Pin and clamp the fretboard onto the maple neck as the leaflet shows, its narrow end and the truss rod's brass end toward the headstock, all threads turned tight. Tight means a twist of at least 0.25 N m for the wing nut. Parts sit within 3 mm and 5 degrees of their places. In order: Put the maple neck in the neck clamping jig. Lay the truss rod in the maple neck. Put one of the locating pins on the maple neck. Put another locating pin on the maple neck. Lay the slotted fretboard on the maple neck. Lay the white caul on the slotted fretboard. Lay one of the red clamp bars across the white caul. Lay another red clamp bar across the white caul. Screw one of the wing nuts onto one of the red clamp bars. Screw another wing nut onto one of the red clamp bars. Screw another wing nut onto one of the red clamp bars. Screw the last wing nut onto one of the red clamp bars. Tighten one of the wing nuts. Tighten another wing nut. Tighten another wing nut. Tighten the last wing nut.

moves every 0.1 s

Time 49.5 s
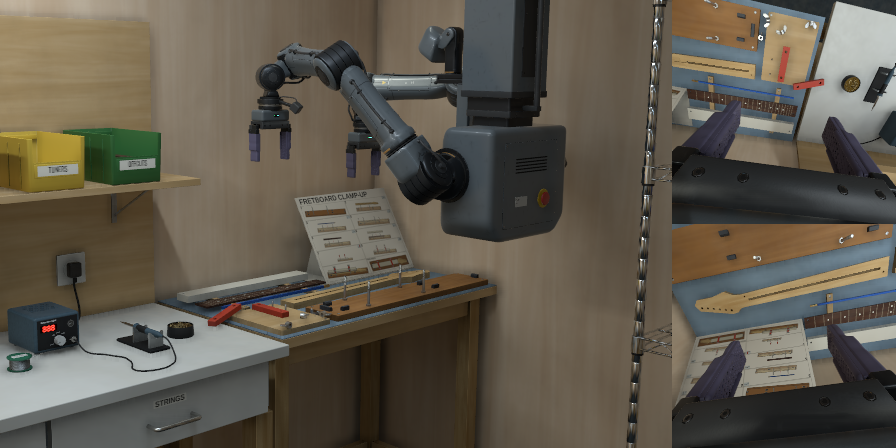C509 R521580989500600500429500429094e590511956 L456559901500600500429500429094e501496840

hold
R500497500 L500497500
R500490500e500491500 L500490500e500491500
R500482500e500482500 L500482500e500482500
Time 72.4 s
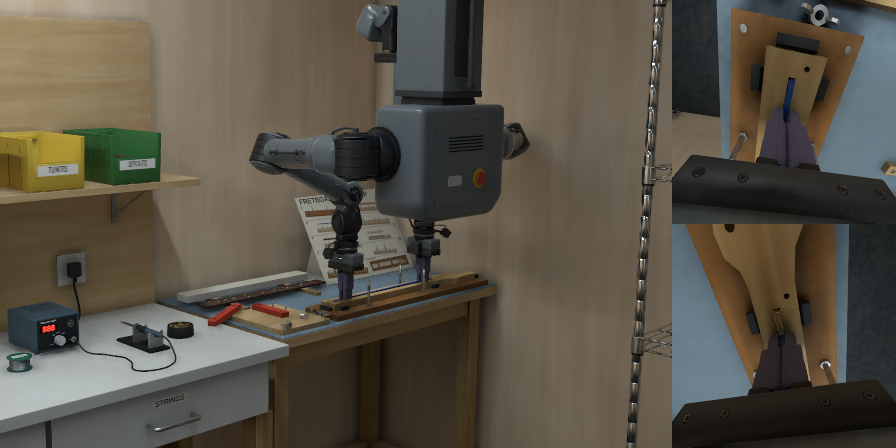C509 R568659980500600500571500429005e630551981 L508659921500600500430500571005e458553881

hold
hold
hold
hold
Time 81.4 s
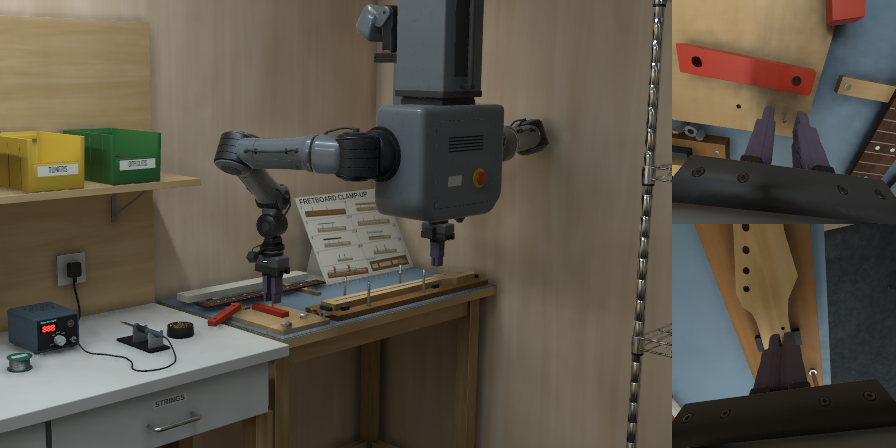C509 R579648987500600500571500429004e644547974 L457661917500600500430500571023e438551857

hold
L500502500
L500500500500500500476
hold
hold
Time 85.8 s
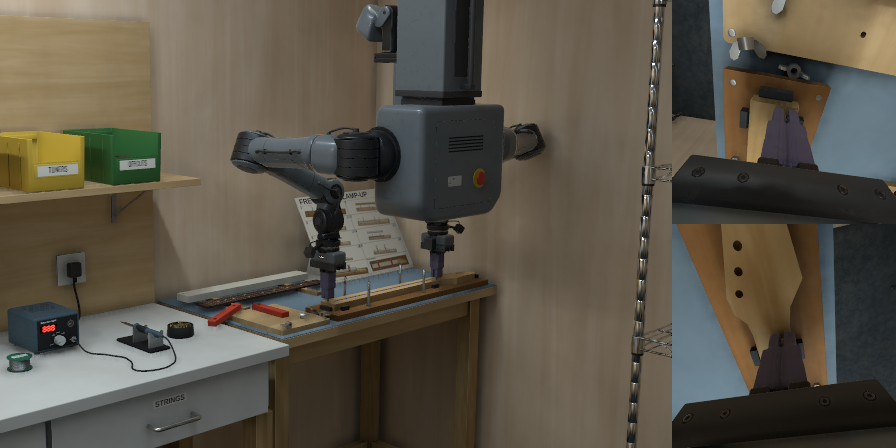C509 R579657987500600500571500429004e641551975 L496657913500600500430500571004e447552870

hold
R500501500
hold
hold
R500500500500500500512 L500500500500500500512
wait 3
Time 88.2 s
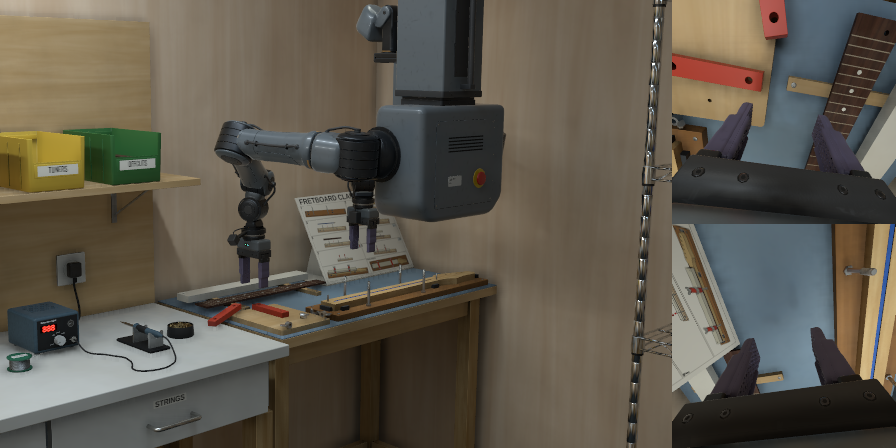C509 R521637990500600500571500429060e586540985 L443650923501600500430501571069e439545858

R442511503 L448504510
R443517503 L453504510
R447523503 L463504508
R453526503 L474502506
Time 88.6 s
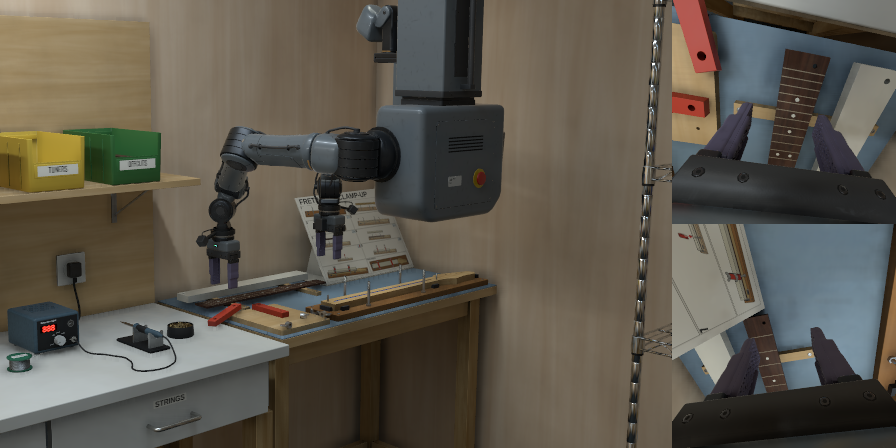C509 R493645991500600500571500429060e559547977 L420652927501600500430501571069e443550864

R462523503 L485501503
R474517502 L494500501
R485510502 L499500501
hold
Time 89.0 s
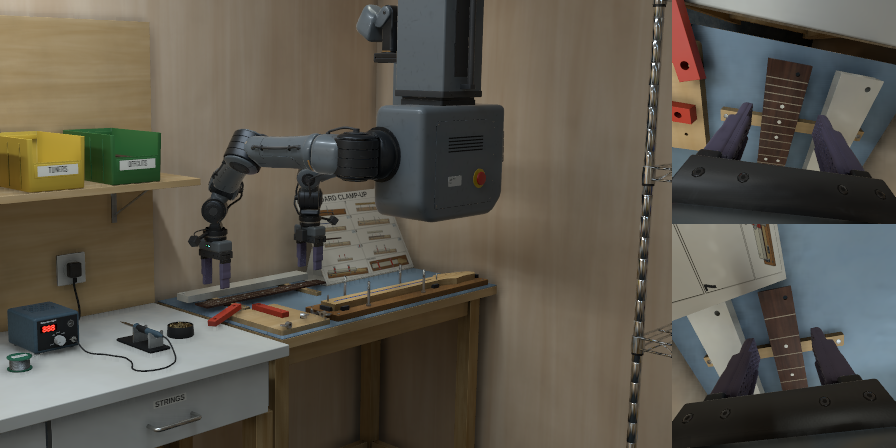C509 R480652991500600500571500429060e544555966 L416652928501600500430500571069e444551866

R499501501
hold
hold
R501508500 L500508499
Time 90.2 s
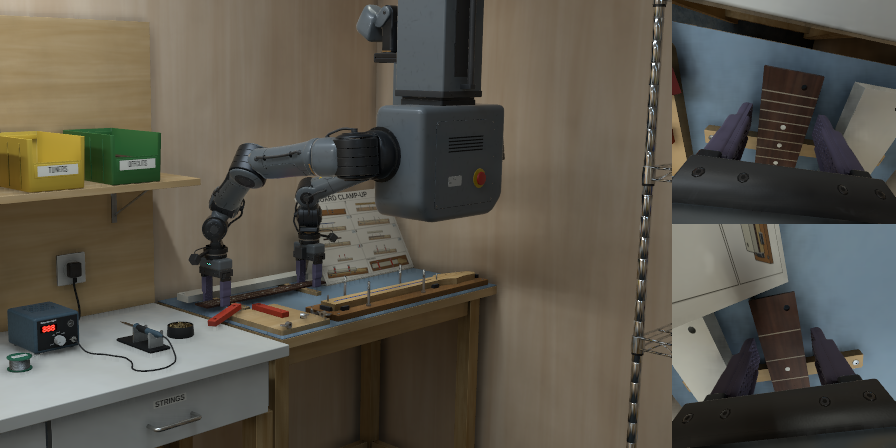C509 R480665991500600500571500429060e541564962 L416665927500600500430500571069e447560868

R499499500500500500460 L500500500500500500460
R500499500500500500460 L500500500500500500460
R500500500500500500460 L500500500500500500460
hold
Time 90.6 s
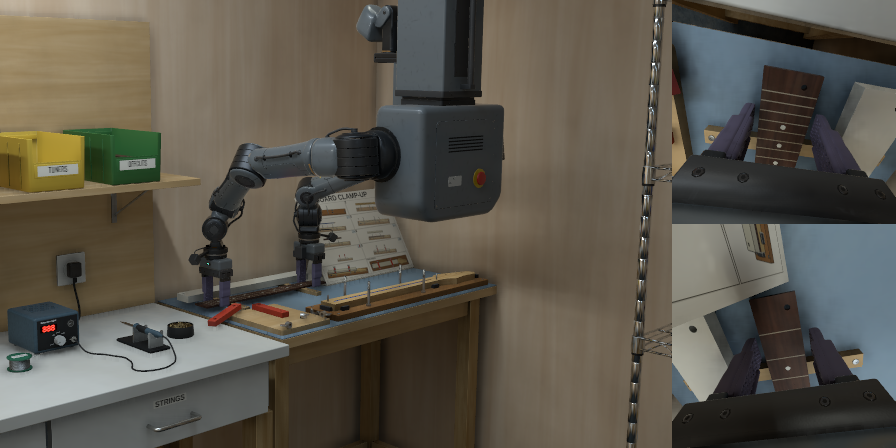C509 R480665991500600500571500429049e541564962 L416665927500600500430500571057e447560868

R500500500500500500460 L500500500500500500460
R500500500500500500490 L500500500500499500490
R500500500500500500490 L500500500500499500490
R500500499500500500490 L500500500500500500490
hold
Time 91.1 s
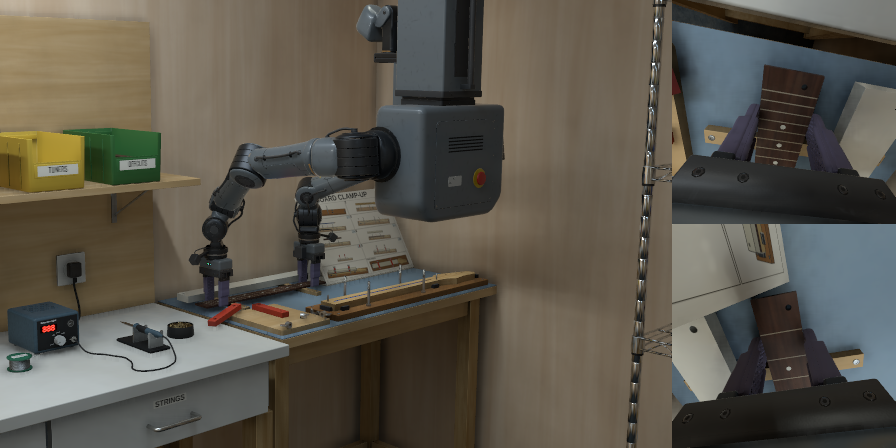C509 R480665991500600500570500429044e541564962 L416665927500600500430500571054e447560868

hold
L500500500
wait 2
R500492500 L500492500
R501483499 L501483499
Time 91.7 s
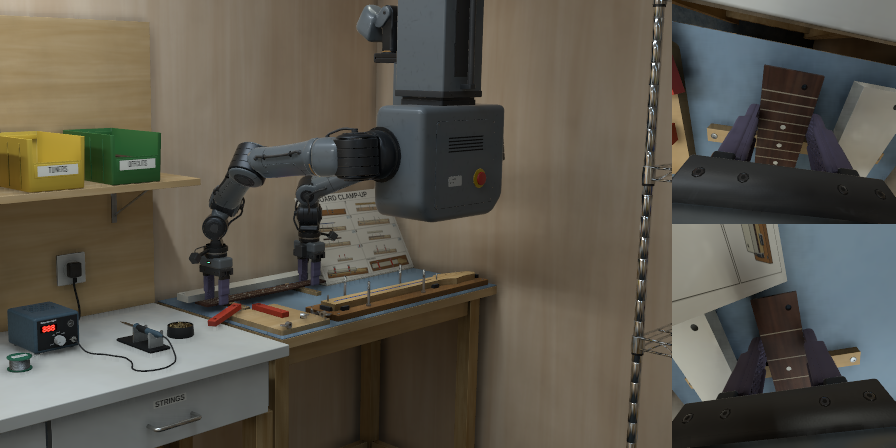C509 R480663991500600500571500429044e541563962 L416663927500600500430500571054e446559868

R507475493 L507474493
R516471485 L516471485
R523470481 L524470481
R529472481 L530472481
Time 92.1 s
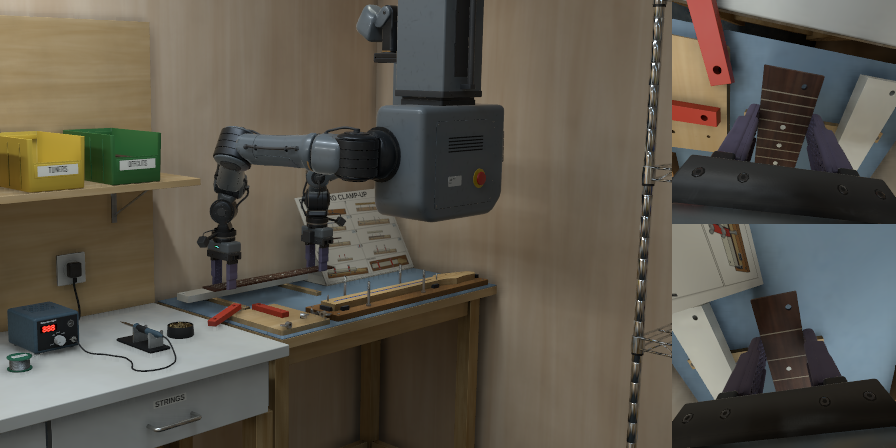C509 R488650984500600501571501429044e553553973 L424650921499600500429499571054e438548857

R539479487 L539479488
R546487495 L546486496
R550493503e548489518 L550493503
R550496507 L550496507
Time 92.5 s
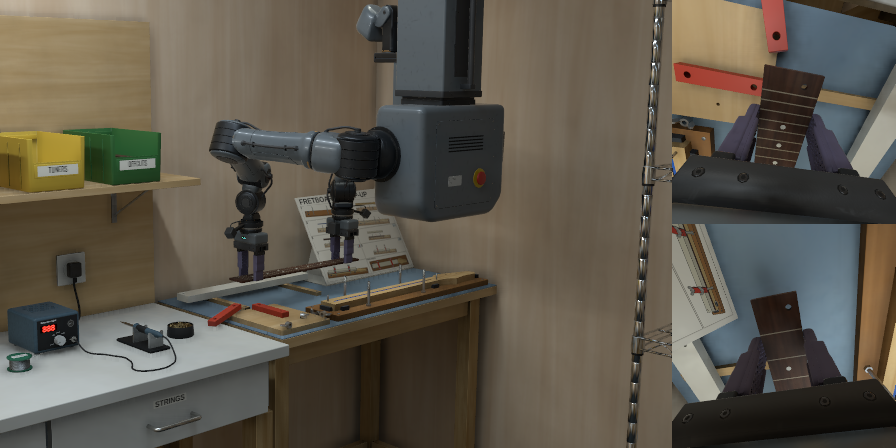C509 R505645983499600501571501429044e573547983 L441645919500600500429500571054e436544853

R551498508 L551498509
R551499508 L551498508
R550498508 L550497508e512499519
R550498508 L550497509
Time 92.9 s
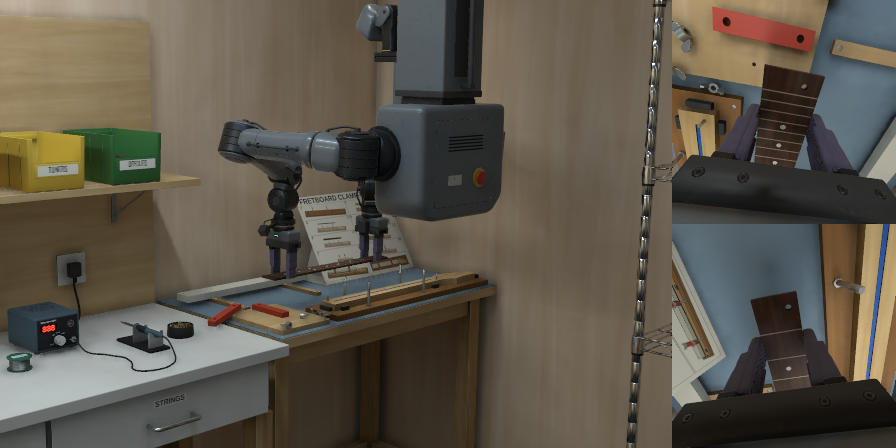C509 R530644988499600500571501429044e596546987 L467643924500600500429500570054e440544861

R550497508 L550497509
R550498508 L550498508
R545498507 L545497508e519498522
R539498506e535498492 L539497507e520489521
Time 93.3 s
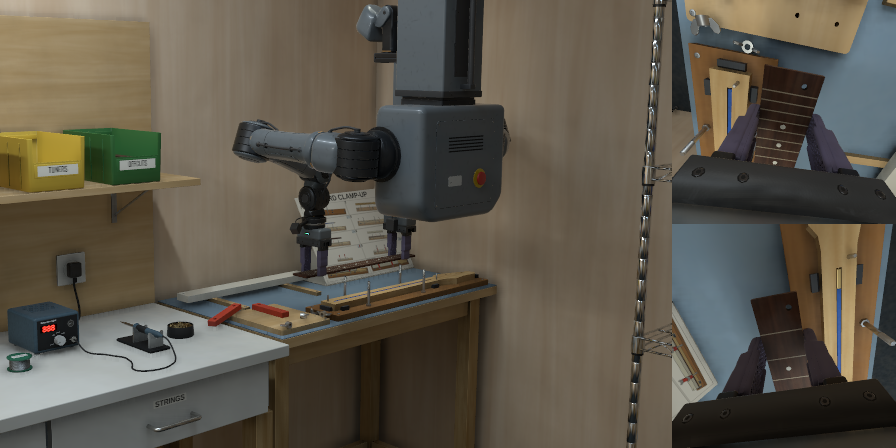C509 R552643991499600500571501429044e617546985 L488643928500600500429500571054e448545871

R528498504 L528498505e515490515
R518499503 L518499504
R508501501 L509500501
R502500501
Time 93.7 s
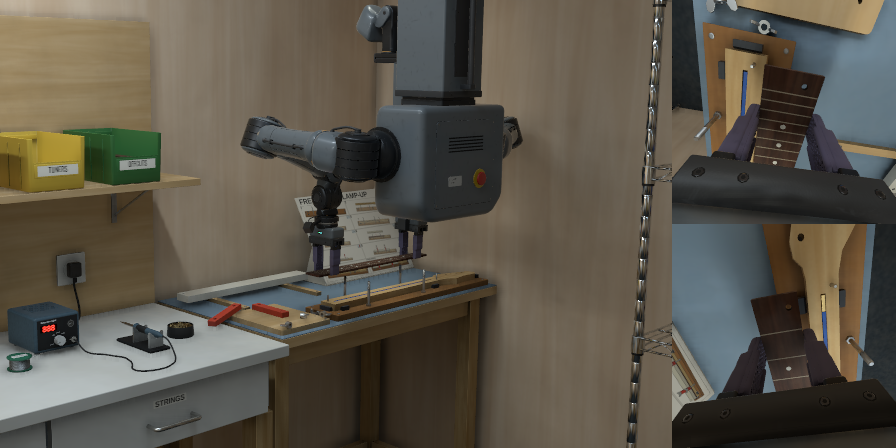C509 R558642992499600500571501429044e626546982 L494642929500600500429501571054e453543876

hold
hold
R505500494 L506500495
R512501487 L512501488
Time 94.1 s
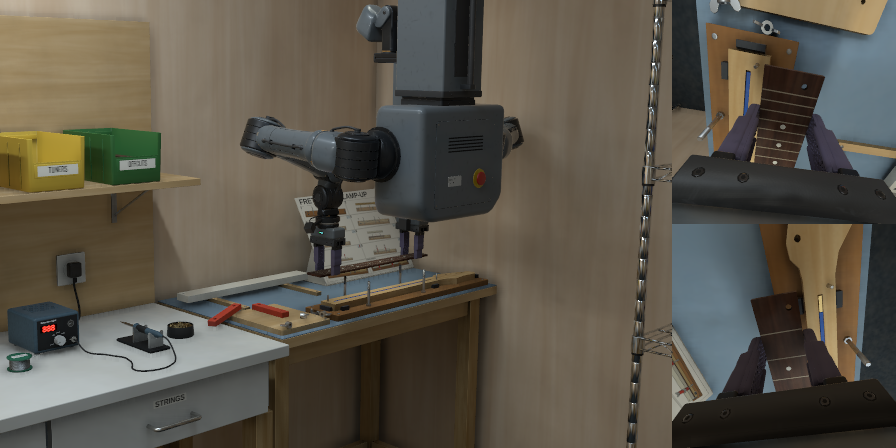C509 R560642991500600501571501429044e627546982 L496642927501600500429500571054e453543876

R519503480 L520503480
R523506477 L523506477
R519515481 L519515481
R512522488 L512523489
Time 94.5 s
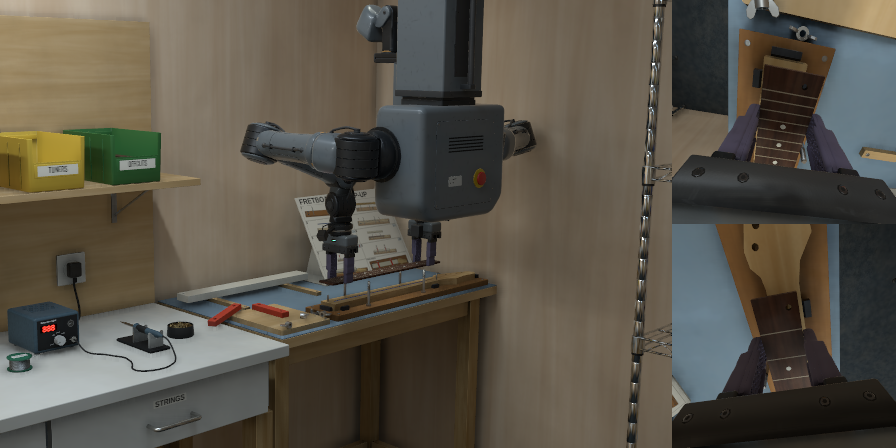C509 R569647982500600501571500429044e635548979 L505647919501600500429500571054e453546876

R505521494 L505522495
R501516498 L502516499e503508502
R499509500 L500509500e503503503
Re499498501 Le501500501
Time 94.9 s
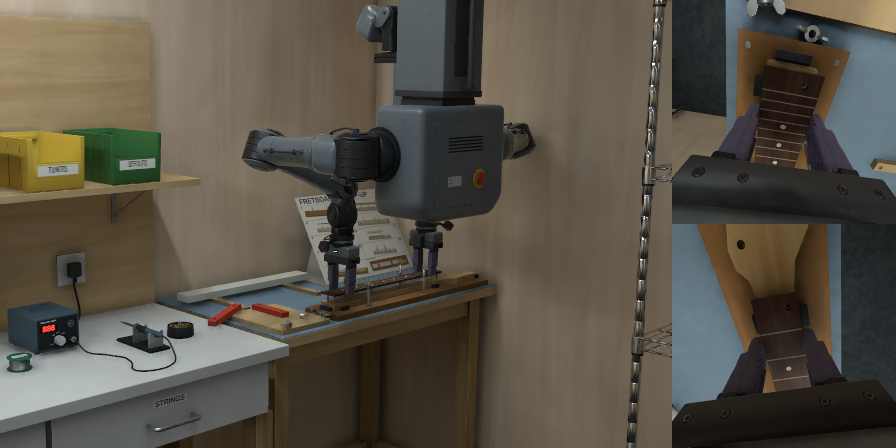C509 R569654982500600500571500429044e635551979 L505654918501600500429501571054e454551877

hold
hold
hold
R500502500 L500502501
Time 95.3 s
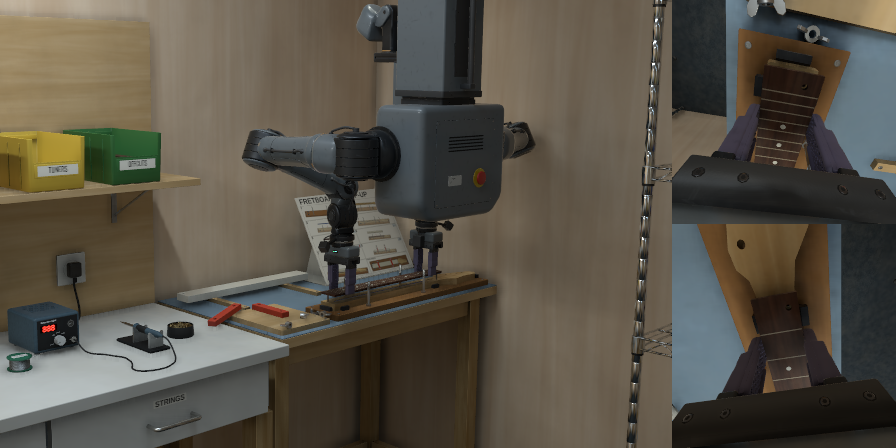C509 R569653982500600501571500429044e634550979 L505653918501600500429500571054e454551877

R499504500 L500504501
R499505500 L500505501500500500500
R500504500 L500505501
R500504500 L501504501
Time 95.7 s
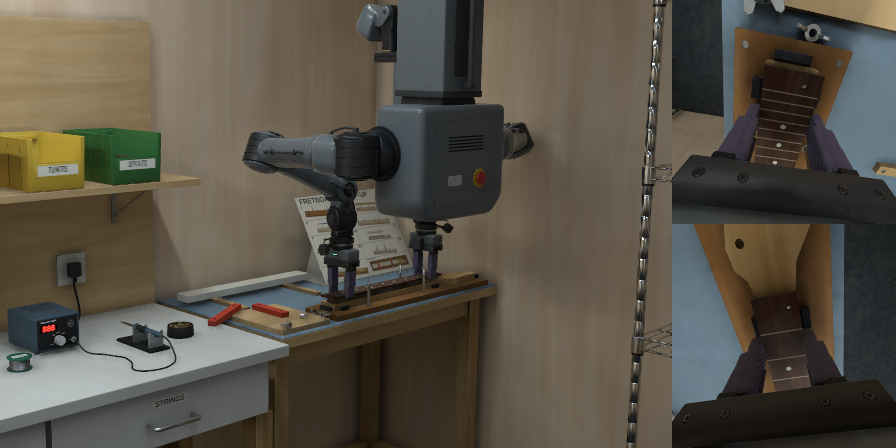C509 R569656982500600500571500429044e634551979 L505656918501600500429501571054e454552877

R500505499 L500504500
R499505500 L500504500
R500504500 L500505501
R500504500 L501505501
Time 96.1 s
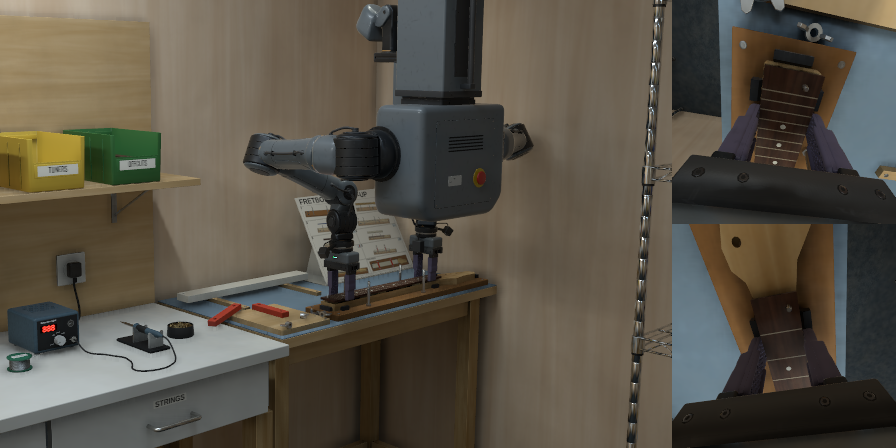C509 R569658982500600500570500429044e633551980 L505658918501600500429501571054e455554877

R500504500 L501504500
R499502500 L500502500
hold
hold
R500501499500500501513 L500501501500500500513
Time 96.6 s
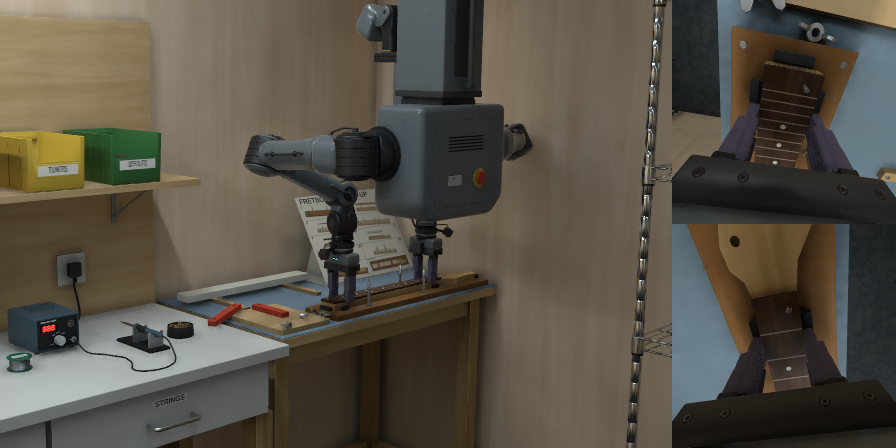C509 R569659982500600500571500429044e633552980 L505659918501600500429501571054e455554877

hold
hold
hold
hold
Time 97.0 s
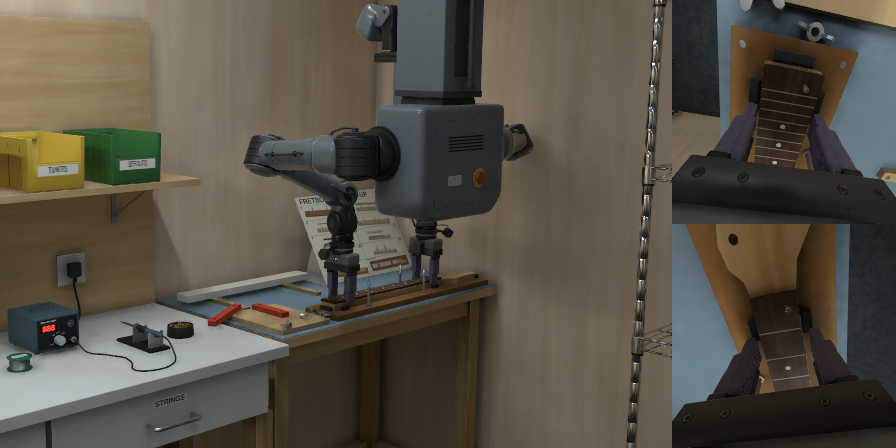C509 R569659981499600500571501429057e633552979 L505659918501600500429500571066e455554878

hold
R500494501 L500494499
R500484501 L500484499
R494473500500500500517 L494475495500500500507
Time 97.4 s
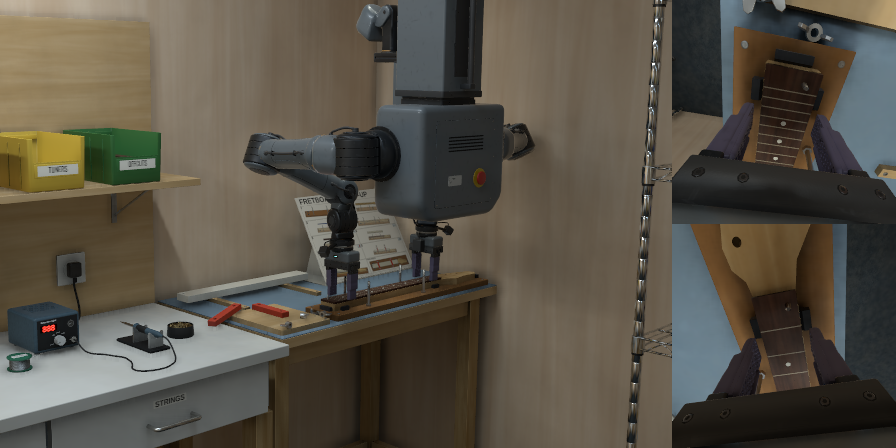C509 R569657982499600500571501429057e634551979 L505657918501600500429500571067e454553877

R485464497500501499500 L486471485500501500500
R471461495500502499500e480485509 L471475481500503500500e476476475
R459464493500503500500e463483513 L456486484500504500500
R450470492499503500500e455483515 L445494492499504500500
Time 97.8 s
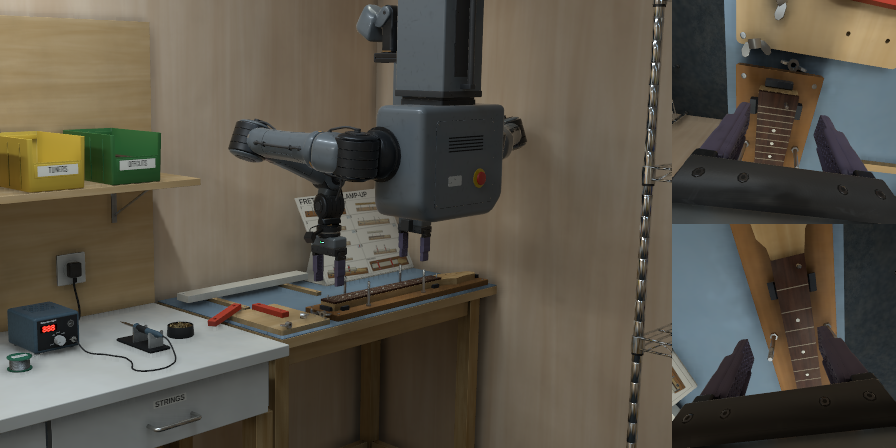C509 R560641980499600501569501428074e626545982 L496646912501600501431500573074e445544867

R446476490499504500500e446481513 L441498501499504500500
R443483491500504499500e440481510 L441500508500504500500
R442491490500504499500e437484505 L440501510500504500500
R442496489500504500500e438483499 L441501513500504500500
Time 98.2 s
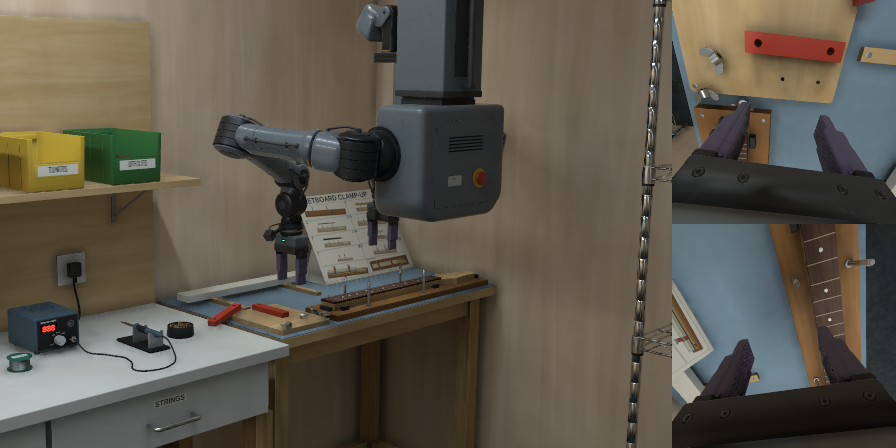C509 R533632975500600500564500423074e600537986 L467645913501600499437501577074e438541856

R441498490500503500500e438486494 L443502516501505501500
R441502491500503500500 L444504519501505501500
R441507490500504501500 L444505522500504501500
R443513490500504501500 L447505524500504500500
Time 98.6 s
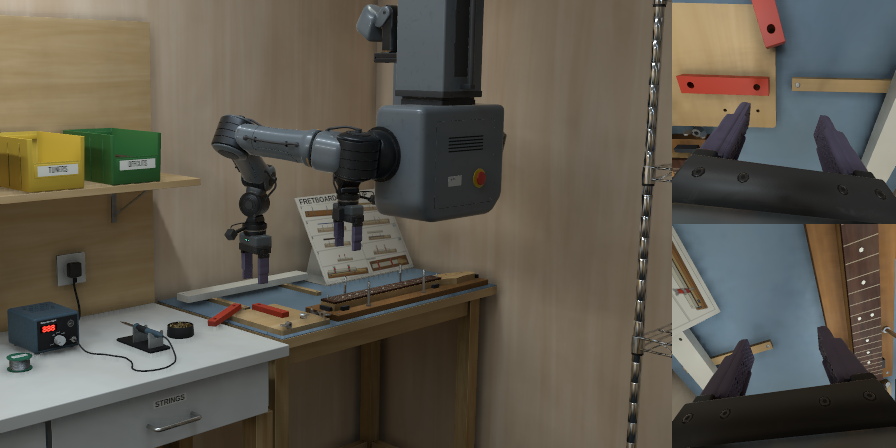C509 R506633970500600500559500420074e573535982 L441647921500600500442501582074e438542856

R446520491500503500500 L451506523500504500500
R450526492500503500500 L460505519500503501500
R456530493500503501500e456520476 L473503514501502501500
R466527494500503501500 L485502508
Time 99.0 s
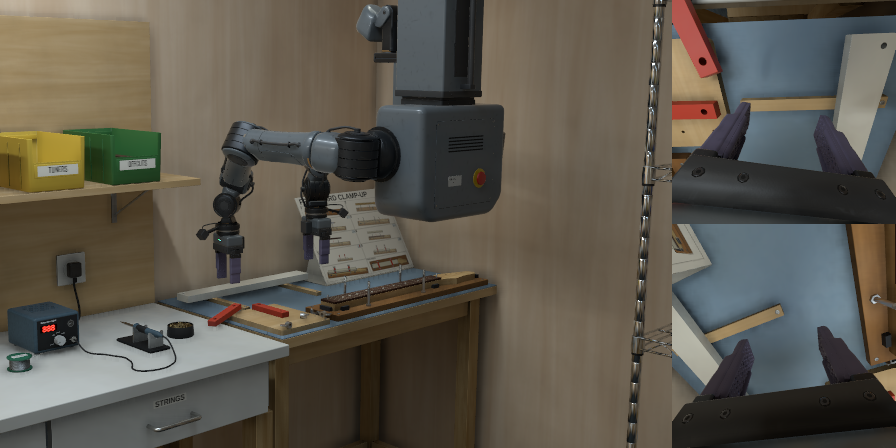C509 R484643966500600500555499417074e551544971 L424648929501600500446501584074e443546865

R476519496 L494501504
R486511499501501500500
hold
R499501500
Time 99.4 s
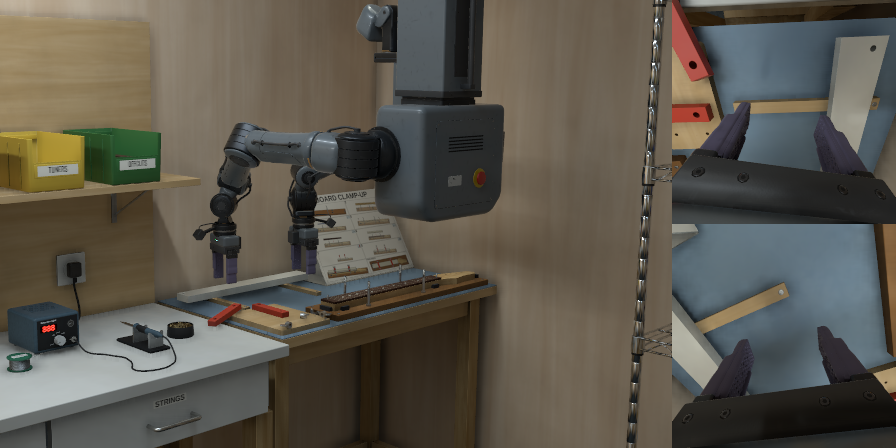C509 R477649965501600500554500416074e544548966 L422649930500600500447500585074e444547866

hold
R500500500
B503498502
B510490509
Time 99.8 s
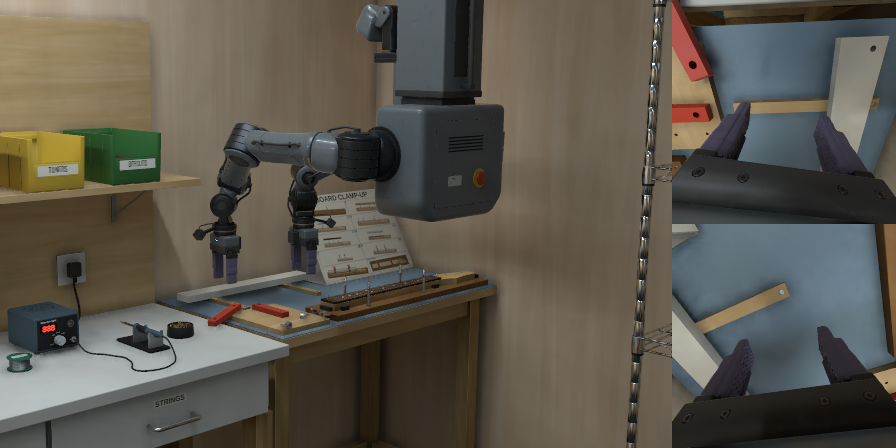C509 R477649965500600500554500416074e543548967 L422649930500600500446500584074e444547866

B520480519
B530472528
B538466534
B543462537
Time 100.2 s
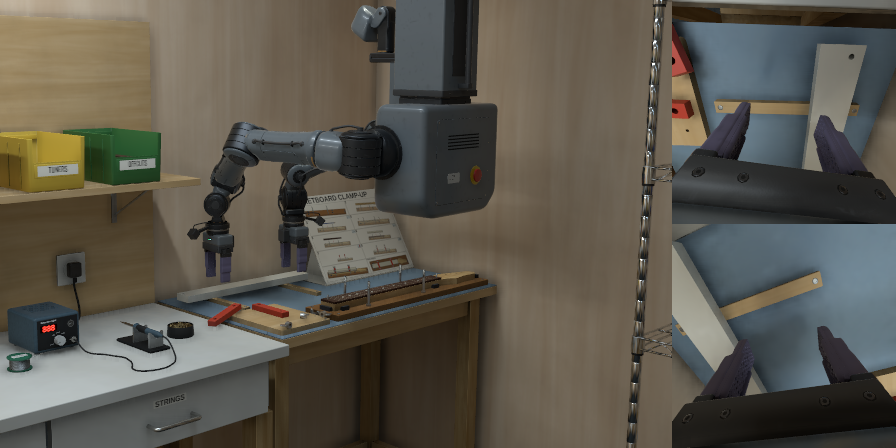C509 R467649974500600500560500420074e534548981 L415649936500600500440500580074e442547873

B544461538
L500500500 B541463537
B535468532
B527475525
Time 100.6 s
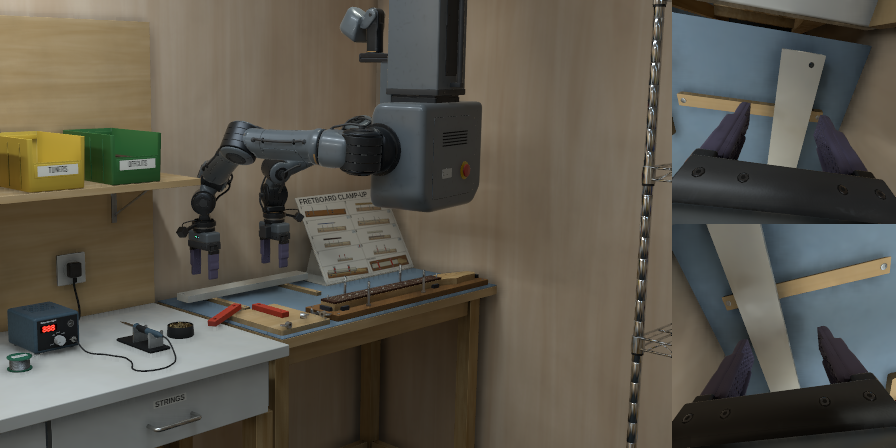C509 R454649987500600500568500427074e517548999 L406649943500600501432500573074e439547884

B517484516
B507494507
hold
hold
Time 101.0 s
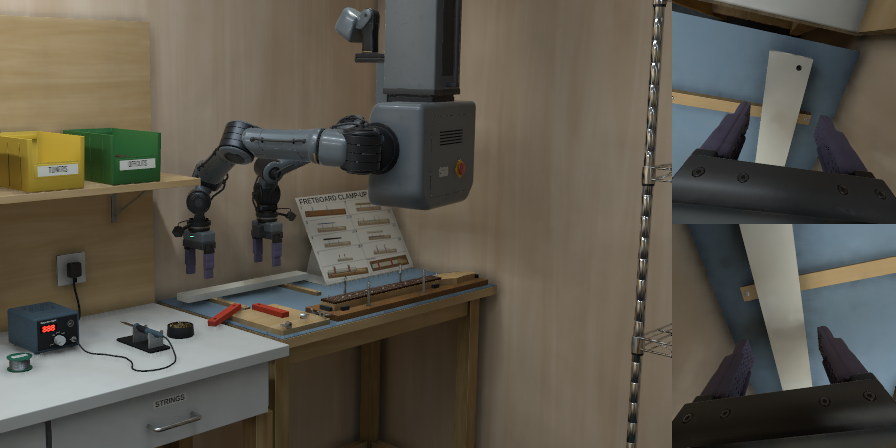C509 R448649991500600500571500430074e513548999 L402649945500600500429500571074e437547887

hold
hold
hold
R501508500 L500508500
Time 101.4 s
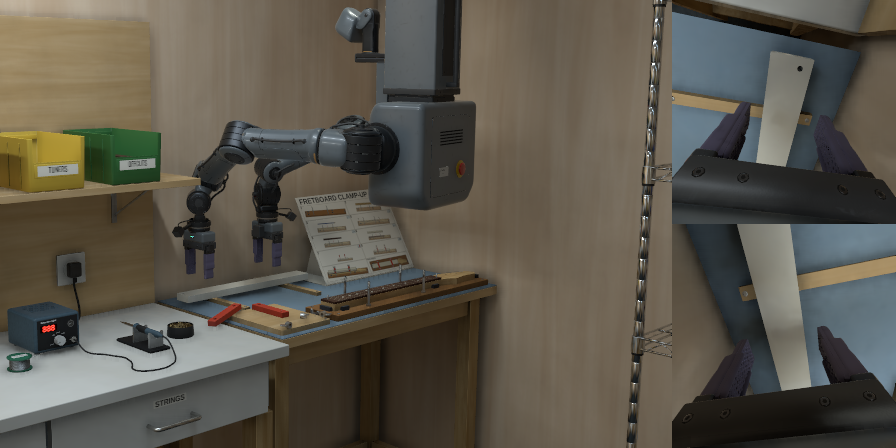C509 R448649990500600500571500430074e513548999 L402649944500600500429500571074e438547887

R501517501 L501517500
R502524500 L502525500
R501526501 L501526500500501500500
R501523500500501500500 L501523500e503520505
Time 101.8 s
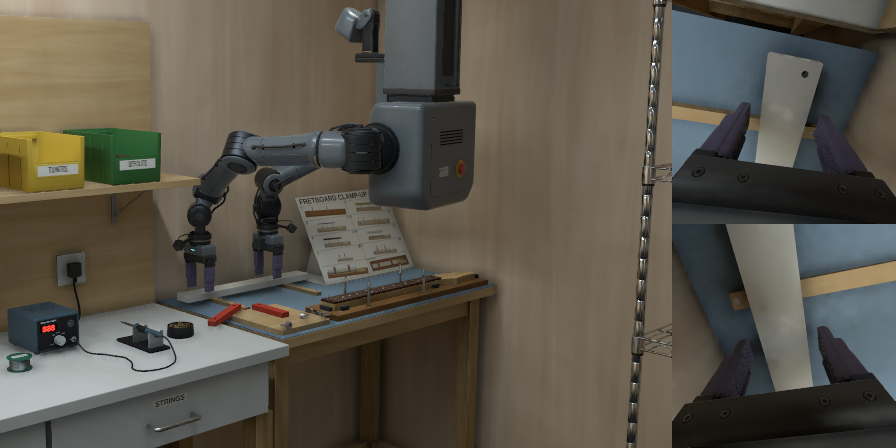C509 R449660991501600500571500429074e512554999 L403660944500600500430500571074e439554889

R501516500 L500516501e503517504
R500508500 L499508500
hold
L500500500
R500500500500500500460 L500500500500500500460
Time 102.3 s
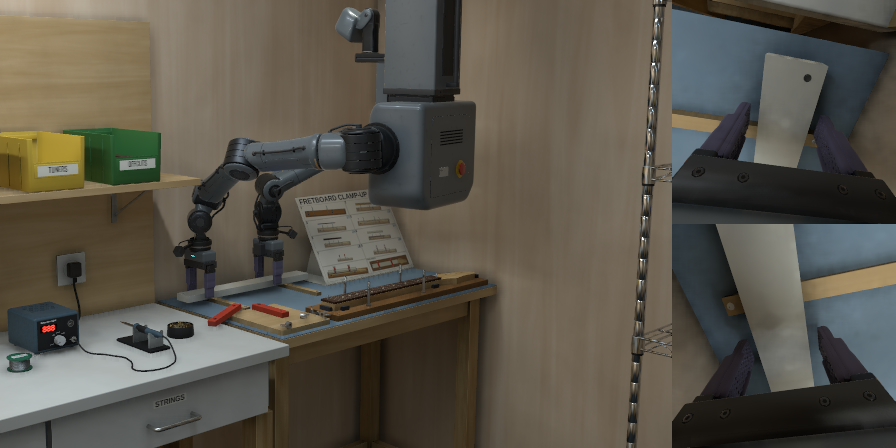C509 R449663990500600500570500429074e512557999 L403663945500600500430500571074e440558890

R500500500500500500460 L500500500500500500460
R500500500500500500460 L500500500500500500460
hold
hold
R500500500500500500460 L500500500500500500460
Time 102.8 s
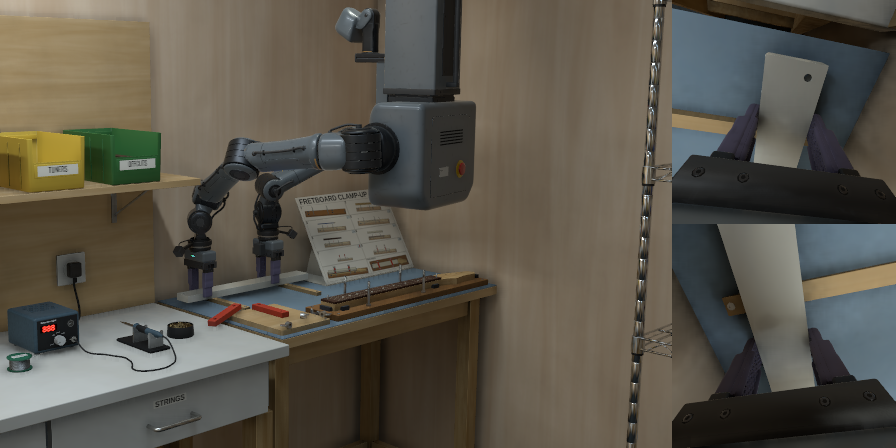C509 R449663990500600500570500429054e512557999 L403663945500600500430500571054e440558890

R500500500500500500490 L500500500500500500490
R500500500500500500490 L500500500500500500490
R500500500500500500490 L500500500500500500490
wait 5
R500493500 L500493500
R501485499 L501485499
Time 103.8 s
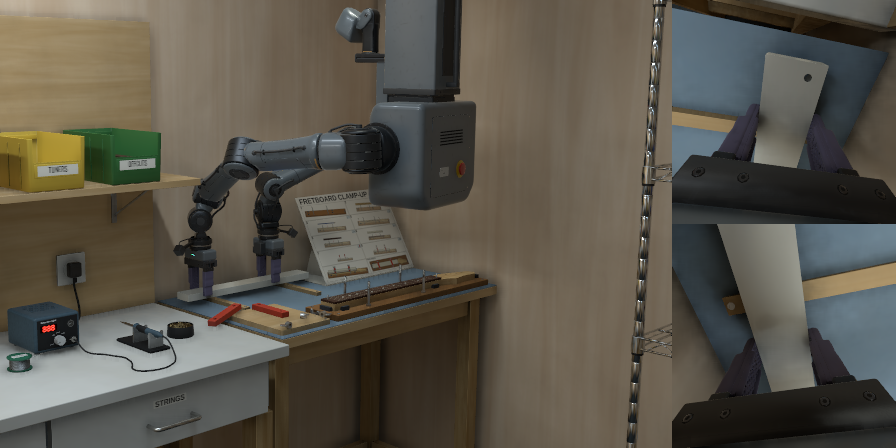C509 R449661990500600500570500429054e512557999 L403661944500600500430500571054e439557889

R503477493 L503477493
R508473485 L509474485
R514473478 L514473477
R517473474e506480509 L517473474
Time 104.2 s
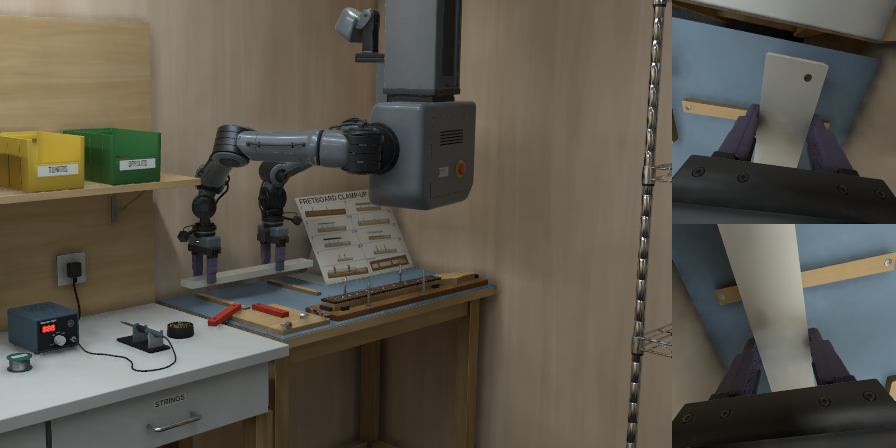C509 R454650983500600500570500429054e514550999 L407650937499600500430499571054e434548878

R516476475 L516475475
R513478480 L513478479
R508482489 L508482488
R502486496 L502485495
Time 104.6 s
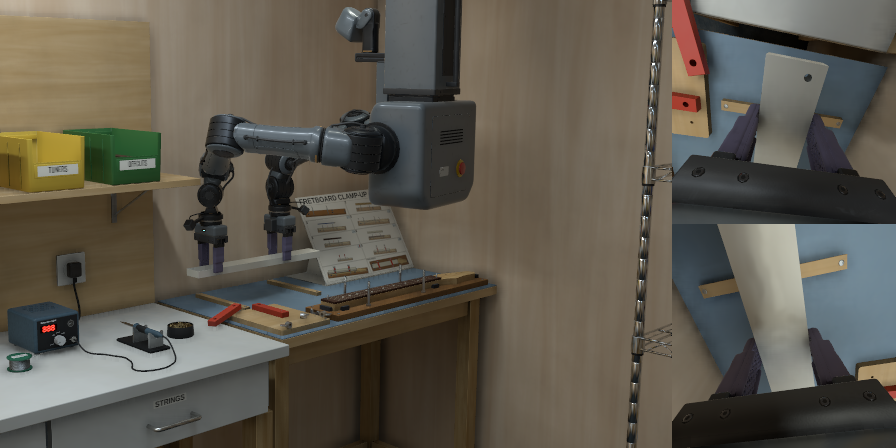C509 R458641975500600500570500429054e516544999 L412641929500600500430500571054e431541865

R500492500 L500491500
R500497500
hold
hold
B499501499
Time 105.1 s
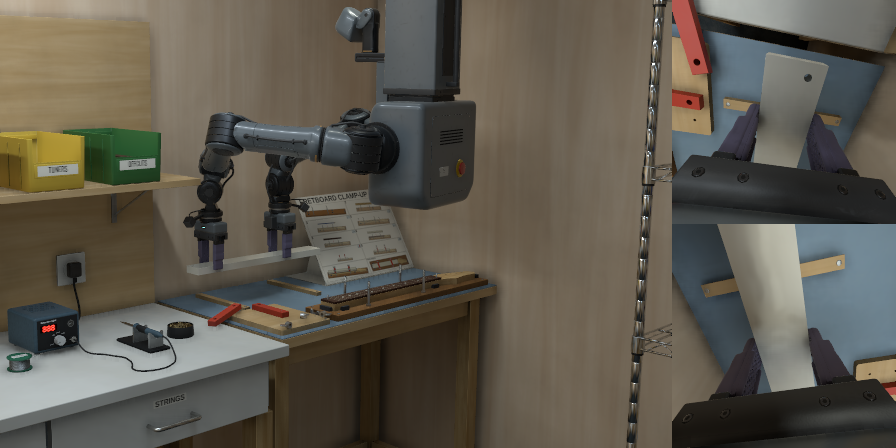C509 R458640975500600500570500429054e516543999 L412639930500600500430500571054e431540865

B495506496
B487514490
B478523483
B470532477
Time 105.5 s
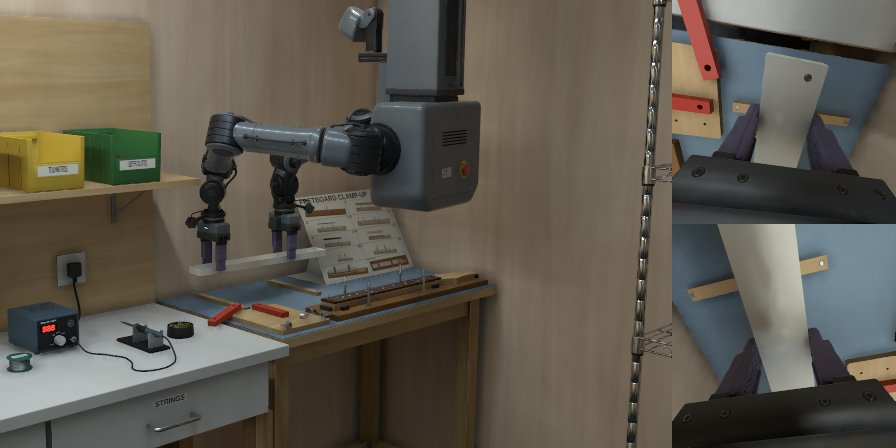C509 R462640971500600500568500427054e521543999 L415639926500600500432500573054e432540861

L500500499 B464538473
B461543470
B459545468
B460544468
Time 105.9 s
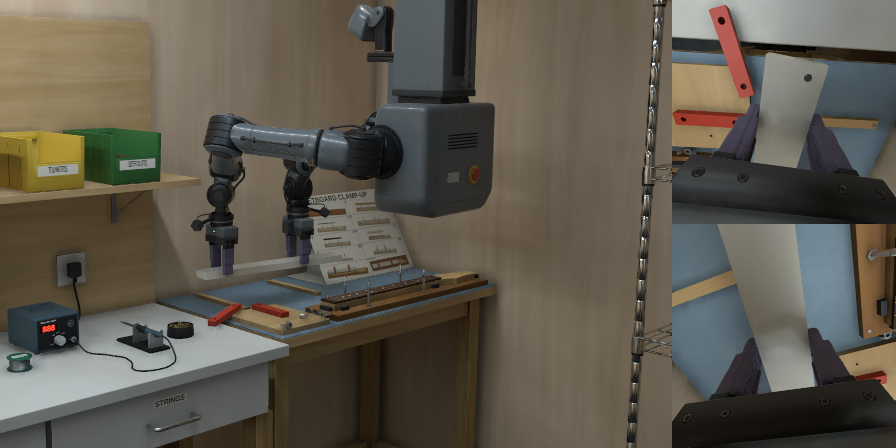C509 R473640954500600500561500421054e535543982 L422639914500600500439500579054e433540848

B462541470
B467536474
B473529479
B481521484
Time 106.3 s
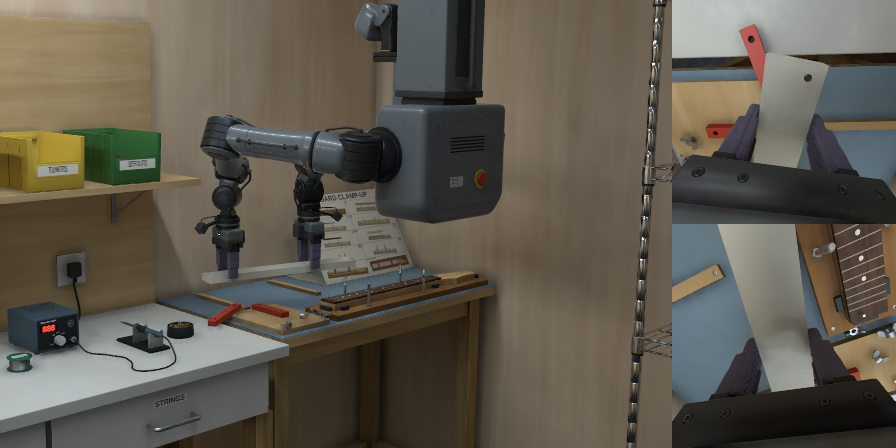C509 R482640937500600500554500416054e545543962 L427640902500600500446500584054e433540836

B489512491
hold
hold
hold
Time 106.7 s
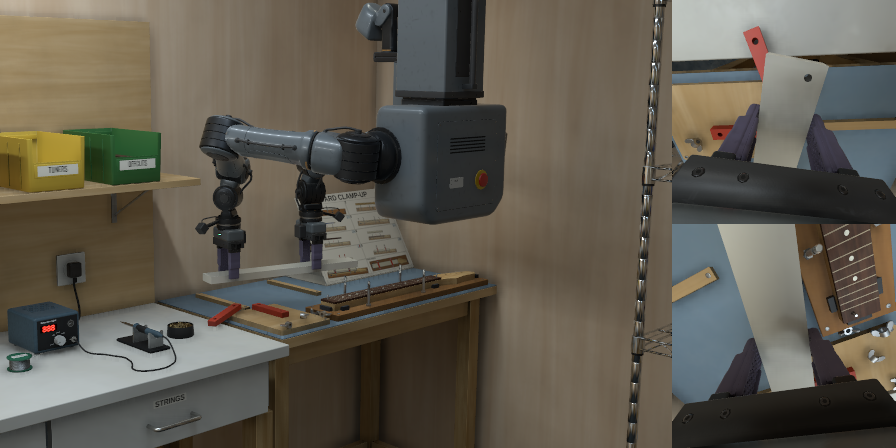C509 R483640936500600500553500415054e547543958 L428639901500600500447500585054e433540834

hold
hold
R507499505500499500500 L508499503
R515499511500498500500 L517499507500499499500
R525500518500497500500 L529500512500498499500
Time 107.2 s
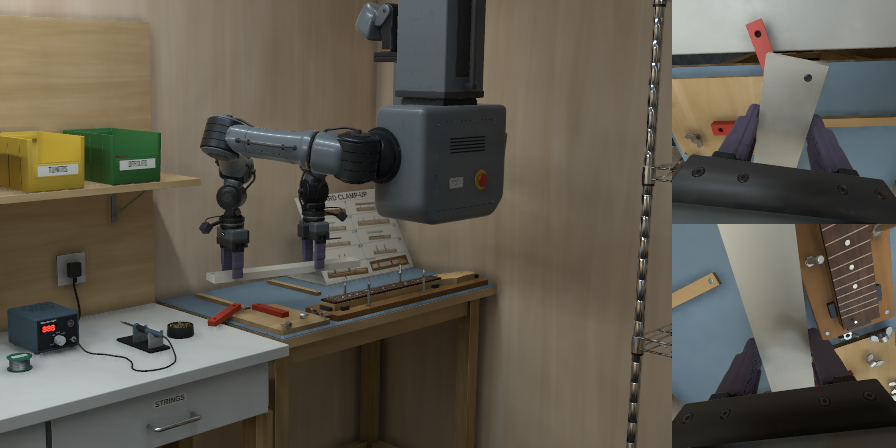C509 R486640938500600500554500416054e550542960 L432639903500600500446500584054e433540836

R533500522500497500500 L537500515500497500500
R540499526500496500500 L544500518501497499500
R542499527500496500500e540493517 L547499519501497499500
R543500528500496500500 L548499520500497500500
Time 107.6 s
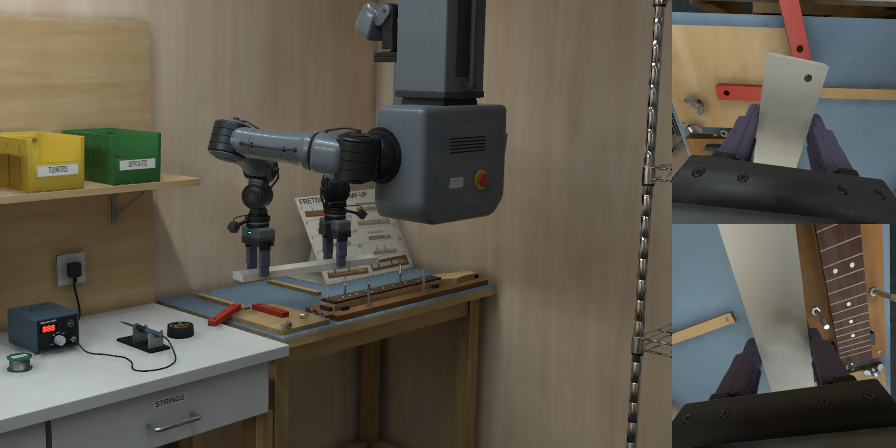C509 R502640949499600500559500420054e567541969 L450639910500600500440500580054e437542844

R544500529500496499500 L550499521500497500500e518501528
R543499528500496499500 L550500520501497499500e520496528
R542499528500496499500 L548499520501497500500e523493529
R542499529500496499500 L548499521501497500500e527496530
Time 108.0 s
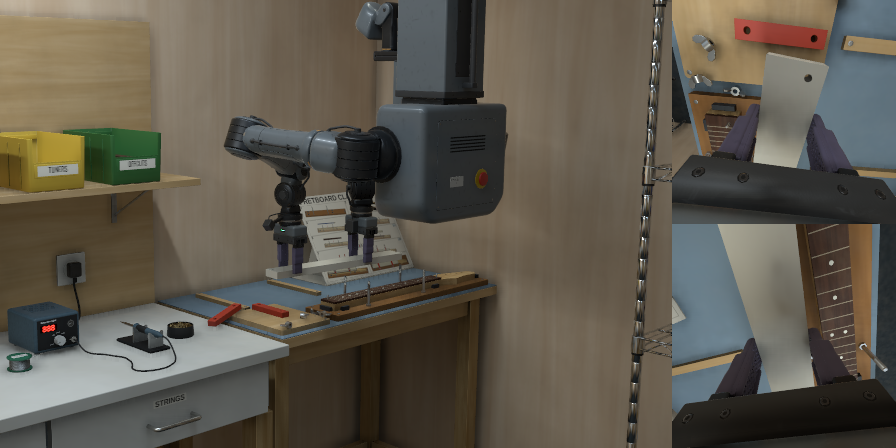C509 R521639962499600500565501424054e587539974 L472639920500600500435500576054e446541857

R543501527500496499500 L549500520500497500500
R539499525500497499500 L544498518501497500500
R533499522500497499500e529496498 L538498516501498500500
R524500516500498499500e520497498 L528500512501499500500e520498516
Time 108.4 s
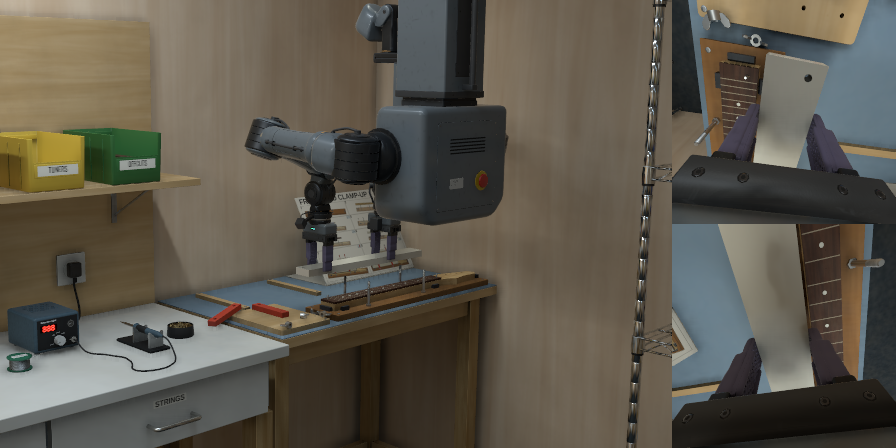C509 R538640973499600500570500428054e605539974 L491639928500600500430501572054e458543869

R516500511 L519500508501500500500e514492510
R507499505500500499500 L508499503e508493505
R502499502 L503499501
L500499500501501500500
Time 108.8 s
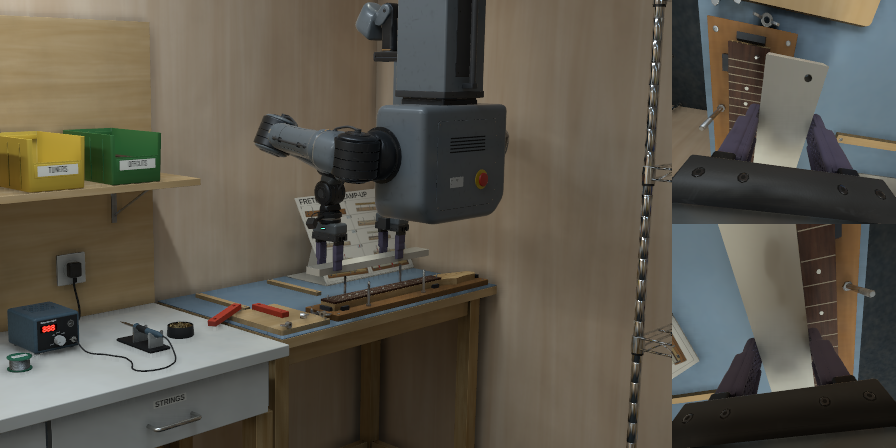C509 R543639976499600500570500429054e609539974 L496639930500600500430500571054e462541872

L500499500
R501500500 L501499499
R506500495 L506500495
R512501488500500499500 L512501488500501499500
